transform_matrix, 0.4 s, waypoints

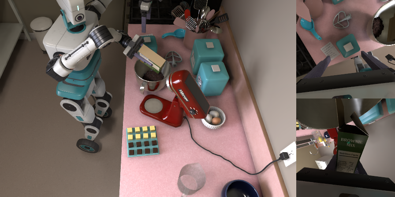R 503 -36 294, 89 -45 -6, 42 77 49, 45. L 390 288 268, 0 0 -100, 0 -100 0, 128. Base. Camera 635 -901 1186, -10 56 -82, 98 22 3
right matrix: 0.177 0.418 0.891 0.503 0.458 0.766 -0.450 -0.036 -0.871 0.488 -0.056 0.294; gripper: 0.045
left matrix: 1.000 0.002 -0.001 0.390 0.002 -1.000 -0.001 0.288 -0.001 0.001 -1.000 0.268; gripper: 0.128
base: 0.000 0.000 0.000

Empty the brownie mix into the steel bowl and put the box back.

right matrix: 0.160 0.429 0.889 0.504 0.558 0.704 -0.439 -0.047 -0.814 0.567 -0.127 0.292; gripper: 0.043
left matrix: 1.000 0.002 0.000 0.389 0.002 -1.000 -0.001 0.288 0.000 0.001 -1.000 0.268
